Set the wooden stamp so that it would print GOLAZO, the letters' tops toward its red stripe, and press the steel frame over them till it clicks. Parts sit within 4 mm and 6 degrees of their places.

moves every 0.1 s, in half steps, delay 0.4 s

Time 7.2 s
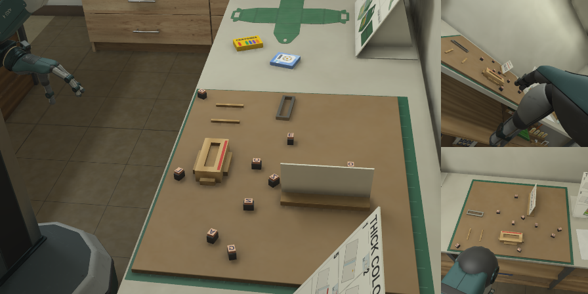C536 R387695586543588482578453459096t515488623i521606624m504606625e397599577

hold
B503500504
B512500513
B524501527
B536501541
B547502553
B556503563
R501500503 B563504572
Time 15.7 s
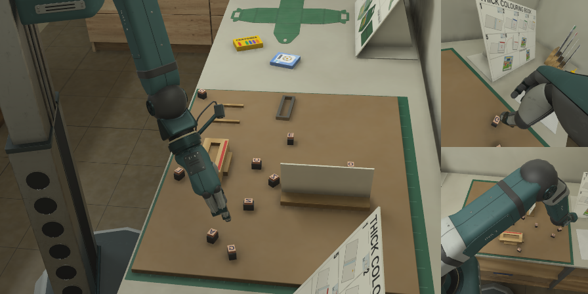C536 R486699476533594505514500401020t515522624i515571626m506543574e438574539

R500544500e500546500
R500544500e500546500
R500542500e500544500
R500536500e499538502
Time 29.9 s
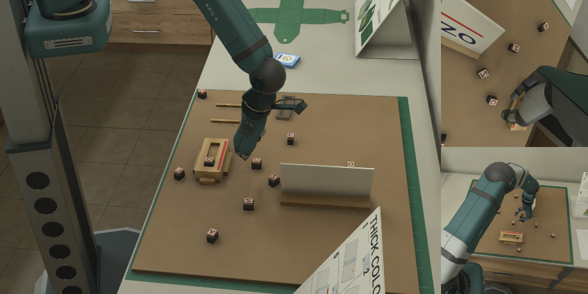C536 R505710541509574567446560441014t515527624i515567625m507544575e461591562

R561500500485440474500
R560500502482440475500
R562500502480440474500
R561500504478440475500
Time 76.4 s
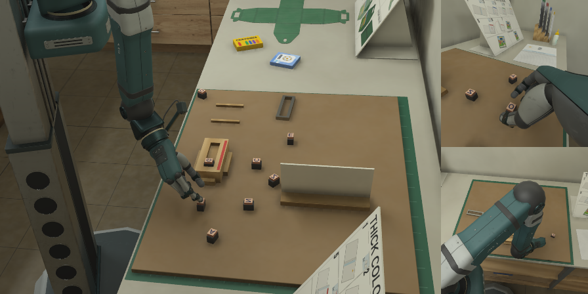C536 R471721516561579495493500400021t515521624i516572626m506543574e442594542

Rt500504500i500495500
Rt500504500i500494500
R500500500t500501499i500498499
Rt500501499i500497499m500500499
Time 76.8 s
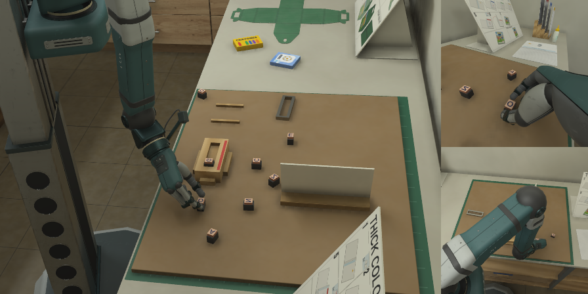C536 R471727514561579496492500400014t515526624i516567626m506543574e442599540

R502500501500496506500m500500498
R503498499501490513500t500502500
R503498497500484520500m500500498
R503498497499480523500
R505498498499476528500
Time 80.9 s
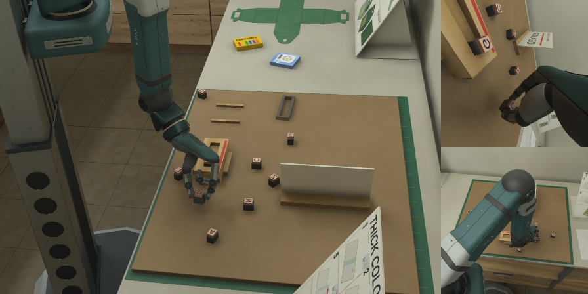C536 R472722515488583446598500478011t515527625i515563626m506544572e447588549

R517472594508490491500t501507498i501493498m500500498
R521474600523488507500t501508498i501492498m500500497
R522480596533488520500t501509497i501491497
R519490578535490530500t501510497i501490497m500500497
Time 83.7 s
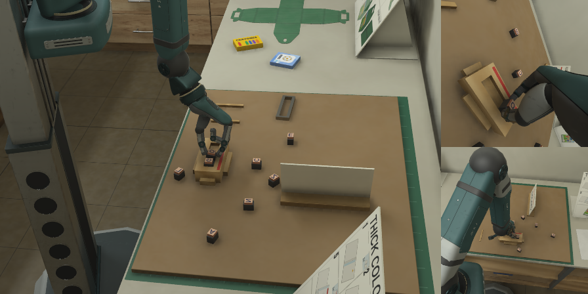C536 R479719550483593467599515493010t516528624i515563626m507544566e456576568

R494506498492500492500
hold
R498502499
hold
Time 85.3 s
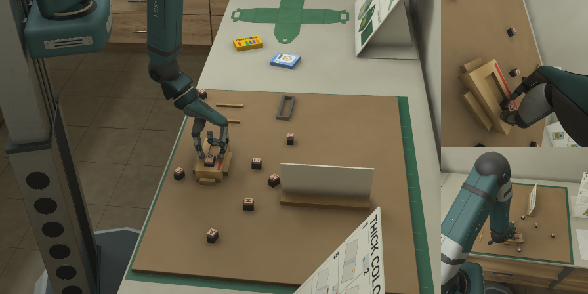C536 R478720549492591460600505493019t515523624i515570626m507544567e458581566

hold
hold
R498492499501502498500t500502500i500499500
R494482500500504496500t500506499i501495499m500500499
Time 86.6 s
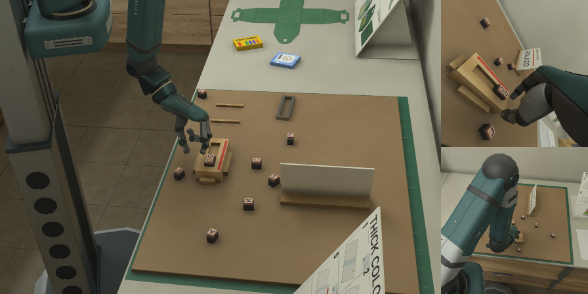C536 R469714547499594466594490468014t515527624i515568626m506543574e453579560

R487524495507508503500
hold
R499504497
hold
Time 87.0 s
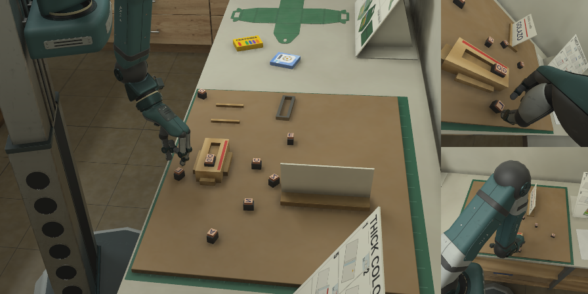C536 R457718544494599486580497440014t515526624i515567626m507543574e446580553

R500500500502500501500
hold
R500500500500500500500
hold
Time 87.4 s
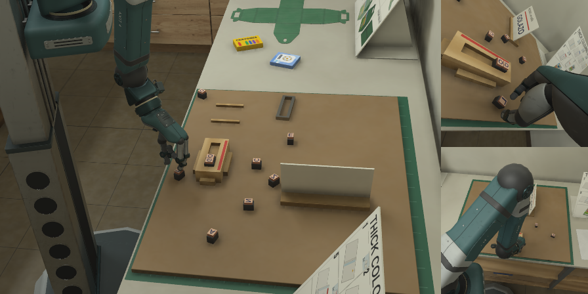C536 R456721543492599490578500437014t515526624i515567626m507543574e446582551

hold
R506502500500498500500
R514506502500496500500
R514518502
R510528502500498500500t500505500i500495500
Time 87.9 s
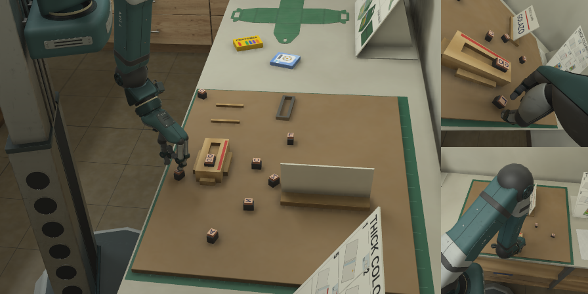C536 R456721543492599490578500437014t515526624i515567626m507543574e446582551

R506528500
R504520502i500494500
R501510503t499504500i500494500
R499504502t499504500i500494500
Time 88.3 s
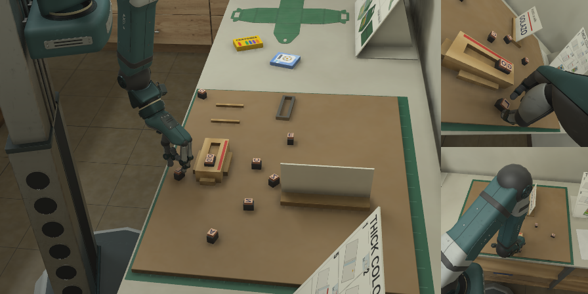C536 R457723543492599490579500438014t515526624i516567626m507543574e447583552

Rt500504500i501494500
Rt501501500i501497499
Rm500500498
R500500500503506497500t500501499
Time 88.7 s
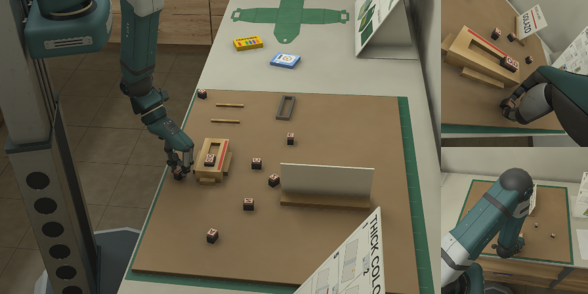C536 R458727543492599490579500439005t515531624i515560626m507543574e449588550

R499500497507514494500
R499500497510520491500
R497500497511524489500
R497500497513528486500
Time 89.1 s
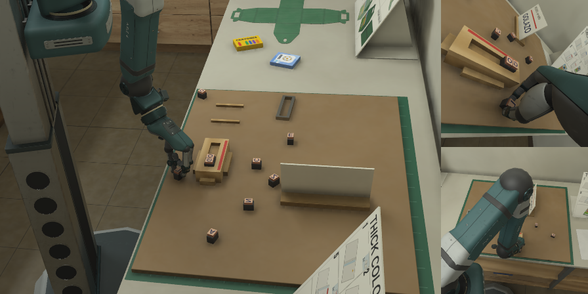C536 R458728543492599490579500439005t515531625i516560626m507543573e449588550

R496500498513532484500
R496502498514534482500
R494502498512534481500
R494502498512534481500
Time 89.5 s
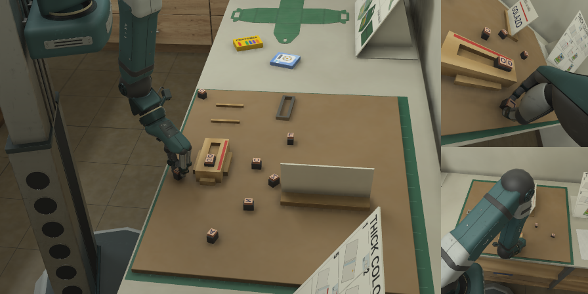C536 R458728543498600498569500427005t515531624i516559626m507543572e448588550

R494502498511532479500
R496502498509532478500
R494502500508532475500
R494502500508532475500
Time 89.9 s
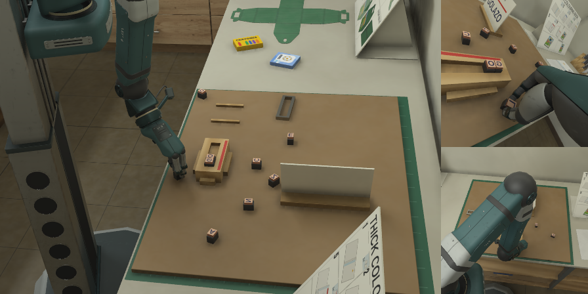C536 R458728543510599506552500415005t515531624i516559626m507543572e447590548

R494502500506530474500
R495502502505528472500
R495504502504528471500
R495504502504526471500
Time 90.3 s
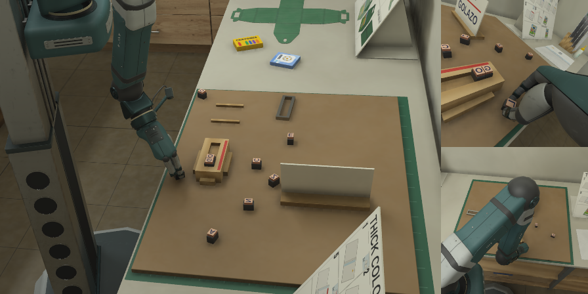C536 R458728543530595509528500404005t515531624i516559626m507543572e446594546

R495504502500522474500
R496502500500516478500
R497502501500512485500
R497502501499506491500
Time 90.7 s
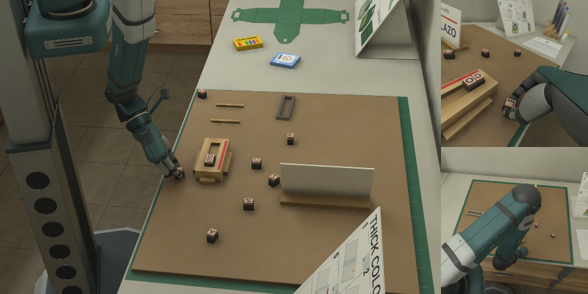C536 R457728543549587504508500400005t515531624i516559626m507543572e447601543

hold
hold
R500500500
Rt501502500m500500499
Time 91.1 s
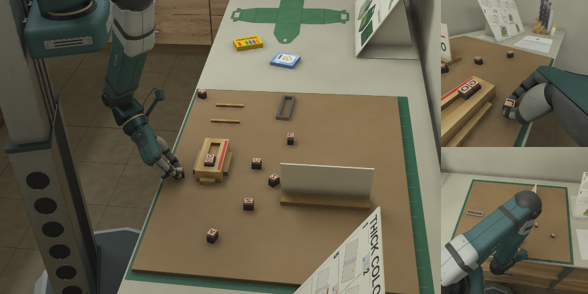C536 R457728543561579499498500400005t515531624i516559626m507543572e447609542

Rt500501500i500499500
Rt500499500i500501500m500500501
Rt500497500i500503500m500500501
Rt500495500i500505500
Rt500494500i499509500m500500501
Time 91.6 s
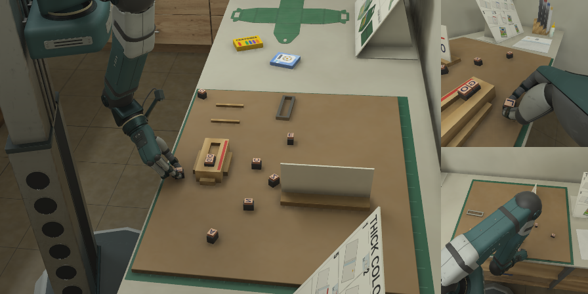C536 R457728543561579498497500400005t515531624i516559626m507543572e447610541

Rt500497500i499507500
hold
Rm500500501
hold
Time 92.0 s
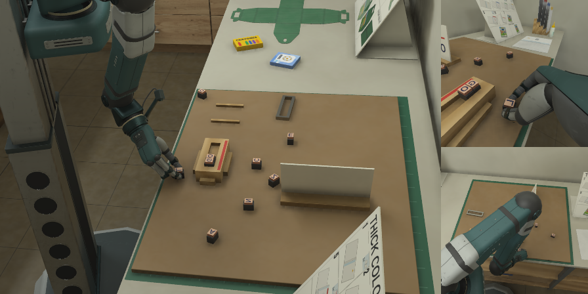C536 R457728543561579498497500400008t515529624i516561626m507543573e447610541

Rt500496500i500504500
R500494500497496503500
R500488500495492507500t500497500
R503484499490486513500
R504482500483478519500
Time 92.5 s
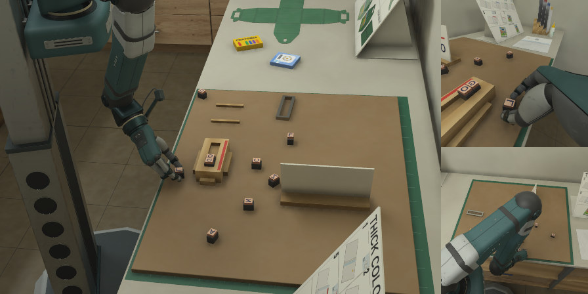C536 R457728543561579498497500400016t515525624i515569626m507543574e447610541

R506480500478468527500
R506480500473462534500
R507484503470458535500
R507486505470458535500
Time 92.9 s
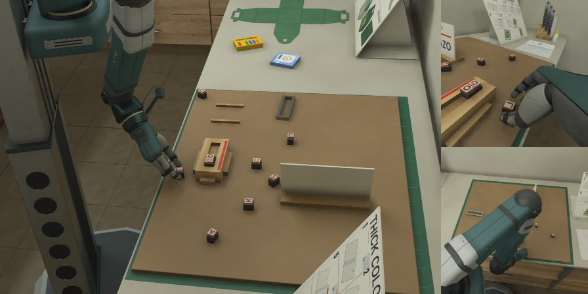C536 R457726543556583498505495400021t515522624i515572626m507543574e447607542

R507486503469456537500
R507488503469456537500
R507490505468456534500
R506492507468456534500
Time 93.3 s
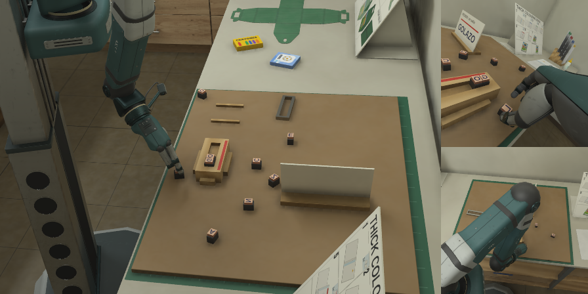C536 R457723543536593493534480408021t515522624i515573626m507543574e447600544

R506492507468456534500
R506494507468456534500
R504496506468456534500
R504498506466456534500
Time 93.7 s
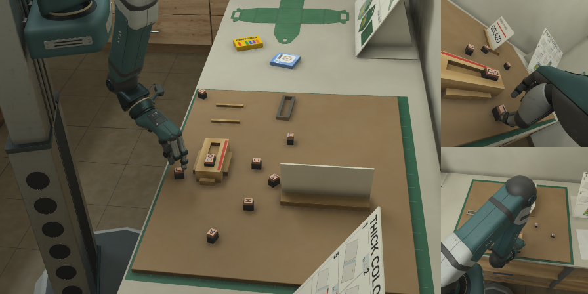C536 R458721543518597482562475426021t515522624i515573626m507543574e449595547

R504500506467456532500
R501502507468458530500
R500504504471464527500
R500508504477470523500
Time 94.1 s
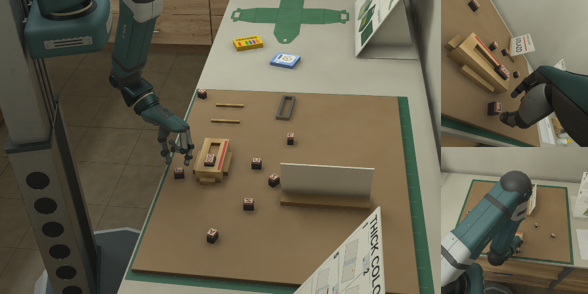C536 R458719544501592460589481459021t515522624i515573626m507543574e451592550

R501510503485480515500
R499510502490488509500
R499506502
hold
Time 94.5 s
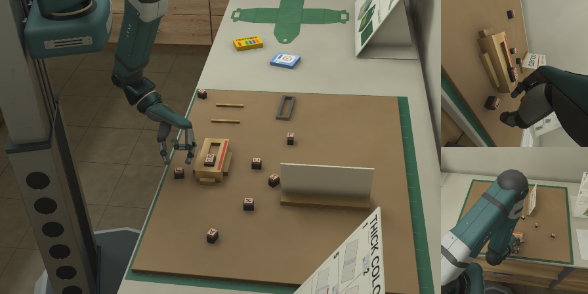C536 R458719544497580441599495489021t515522624i515573626m507543574e454594553

hold
hold
R500504500504502500500
R499508502507504499500
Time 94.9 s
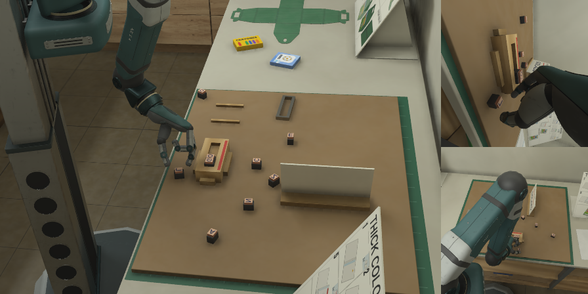C536 R458721544498576436600500497021t515522624i515573626m507543574e455596553

R499518502507504499500
R499526502506504500500t500506500i500493500
R500526500
R500520500t500506500i500493500
R500512500t500505500i500493500
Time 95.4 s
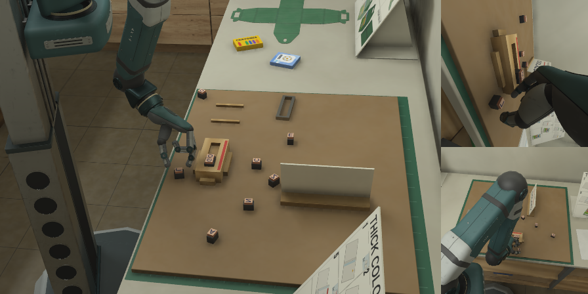C536 R458722545497578438600500495021t515522624i515573626m507543574e456596553

R502504501t500504500i500493500
Rt500502499i500496499
Rm500500499
Rm500500498
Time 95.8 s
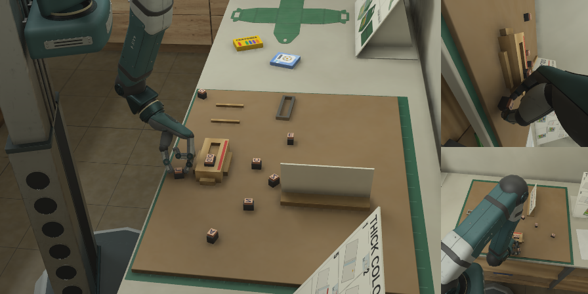C536 R458727545496580440600500493012t515527625i515566626m507543574e456601552

R500500500504504500500
R501500498509508499500t501502500m500500498
R502498496516514498500
R502498496523520497500
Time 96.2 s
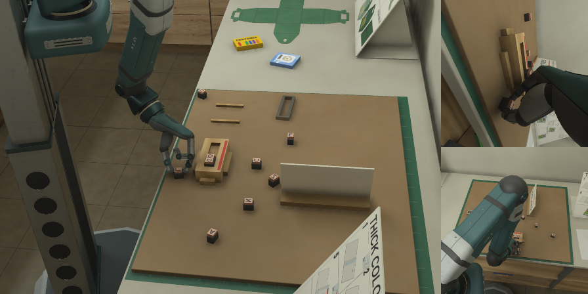C536 R458727545496580440600500493011t515527624i515563626m507543574e456601552

R500498496526524496500
R500500494526526494500
R502500494526528494500
R502500496525530491500
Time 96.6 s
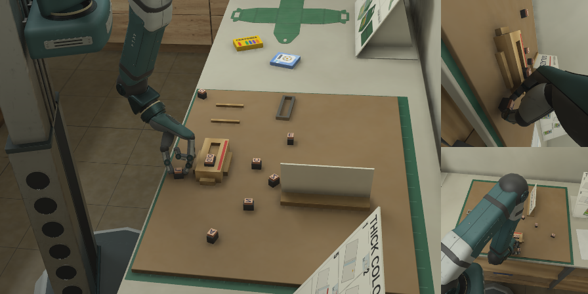C536 R458727545494583445599500488011t514527624i515563626m507543572e456599552

R500498496524530490500
R500500496522530490500
R500500496519530491500
R500500496517526490500
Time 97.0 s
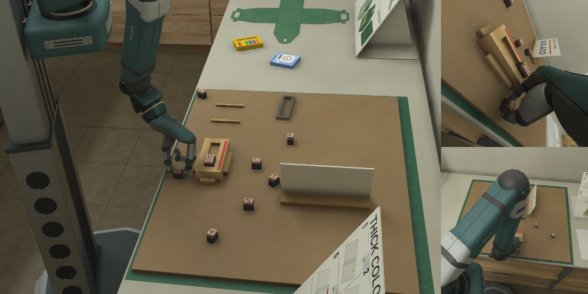C536 R458727544488593466595500468011t515527625i515563626m507543572e453592552

R500500496512520492500
R499498497509514495500
R498490499505508498500
R498480499
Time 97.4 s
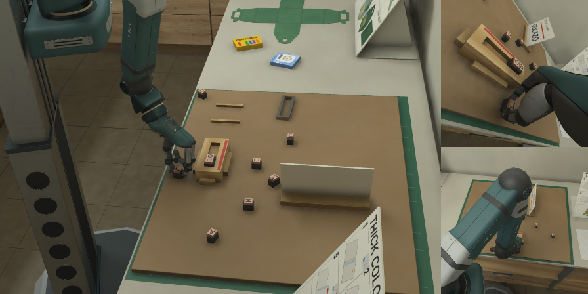C536 R458727544490598482586500448011t515527625i515563626m507543572e451589551

R500474500
R500474500
R500484500
hold
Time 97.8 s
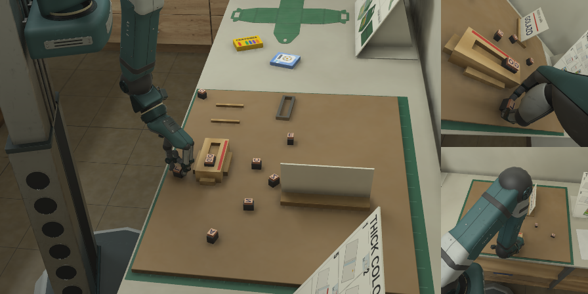C536 R458727544491599489581500441011t515527625i515563626m507543572e449588551

hold
hold
R502490501498500499500t500507498i501495498
R506478502495498496500t500511497i501491497m500500497
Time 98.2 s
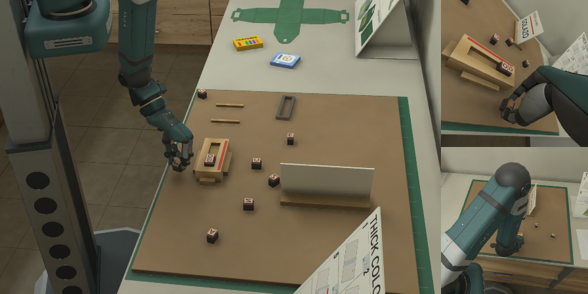C536 R458722544492599489581500441011t515527625i515563626m507543572e448582553

R518466510485492489500t500512497i501491497
R531458520477482484500i502490497m500500497
R555458530471472481500m500500497
R574464536472466484500m500500497
R578482537482464497500m500500497
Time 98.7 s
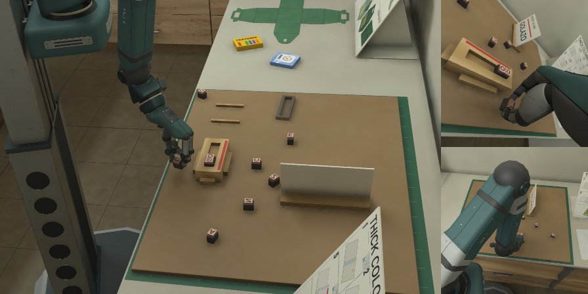C536 R459719544494599486581497442010t515528624i515563625m507544570e447581554

R569500531492470508500
R545514521498482510500m500501497
R521520511502492505500
R507514505501498503500
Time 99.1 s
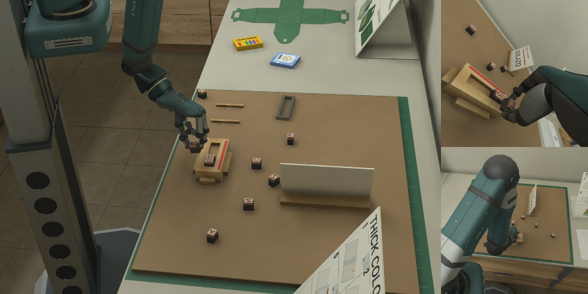C536 R469712548507595470588480458010t515529624i516563625m507544567e453580560

hold
hold
hold
R500500500500500500500
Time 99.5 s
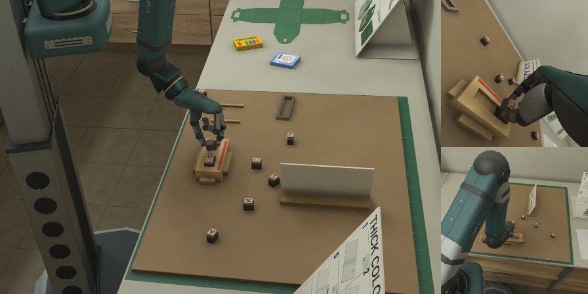C536 R479714553507595468595483472010t515529624i516563625m507545563e458580566

R500504500503502499500
R498510499503504497500
R498516499503506497500
R498518499
R501516498
